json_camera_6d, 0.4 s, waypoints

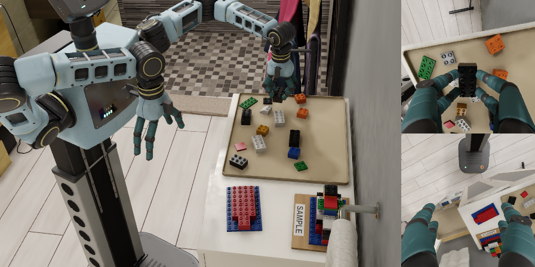R -101 8 1211, 8 76 64, 55 -57 61, 112, tips 19 -66 131, 19 66 131, -19 66 131, -19 -66 131. L 268 -139 1663, 8 76 64, 93 17 -33, 24, tips 19 19 130, 19 -21 131, -19 -21 131, -19 20 130. Base. Camera 1062, -8 -76 -64
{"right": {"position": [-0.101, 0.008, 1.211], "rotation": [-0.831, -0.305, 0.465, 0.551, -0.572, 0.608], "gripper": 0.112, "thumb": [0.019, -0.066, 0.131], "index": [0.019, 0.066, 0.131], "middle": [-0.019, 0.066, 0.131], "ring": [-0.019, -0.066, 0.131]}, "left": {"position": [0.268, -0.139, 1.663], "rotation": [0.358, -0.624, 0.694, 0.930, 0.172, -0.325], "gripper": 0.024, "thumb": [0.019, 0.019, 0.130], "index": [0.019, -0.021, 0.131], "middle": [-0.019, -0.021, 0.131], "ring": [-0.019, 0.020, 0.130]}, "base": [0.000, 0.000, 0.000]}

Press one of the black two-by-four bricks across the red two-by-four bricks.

{"right": {"position": [-0.101, 0.008, 1.211], "rotation": [-0.831, -0.305, 0.466, 0.550, -0.573, 0.607], "gripper": 0.112, "thumb": [0.019, -0.066, 0.131], "index": [0.019, 0.066, 0.131], "middle": [-0.019, 0.066, 0.131], "ring": [-0.019, -0.066, 0.131]}, "left": {"position": [0.206, -0.044, 1.541], "rotation": [0.746, -0.474, 0.467, 0.661, 0.447, -0.602], "gripper": 0.010, "thumb": [0.019, -0.010, 0.115], "index": [0.019, 0.023, 0.101], "middle": [-0.019, 0.023, 0.101], "ring": [-0.019, -0.023, 0.101]}, "base": [0.000, 0.000, 0.000]}
